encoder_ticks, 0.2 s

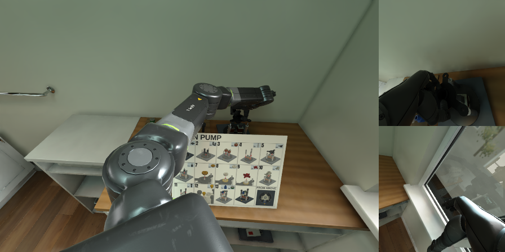R joints 107 49 -65 108 -100 103 -125, 443 -212 1308, 0 0 -100, 100 0 0, 96, tips 15 -12 123, 21 106 124, 4 106 125, -13 107 122, -28 104 102. L joints 81 45 -94 47 55 -85 102, 554 562 971, -1 0 -100, 10 -100 0, 16, tips 17 -24 106, 17 -68 108, 6 -44 67, -10 -42 60, -22 -40 55. Torso joints 385. Base. Head 65 41. Camera 30 77 1486, 32 69 -65, 91 -42 0
3266,2605,1308,3278,913,3220,628,96,15,-12,123,21,106,124,4,106,125,-13,107,122,-28,104,102,2971,2565,982,2579,2679,1082,3211,16,17,-24,106,17,-68,108,6,-44,67,-10,-42,60,-22,-40,55,385,0,0,2048,2789,2512

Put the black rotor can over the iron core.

3266,2605,1308,3278,914,3220,627,96,15,-12,123,21,106,124,4,106,125,-13,107,122,-28,104,102,2967,2564,983,2576,2677,1087,3213,14,17,-26,106,18,-64,106,7,-44,67,-10,-42,60,-21,-40,55,385,0,0,2048,2788,2512
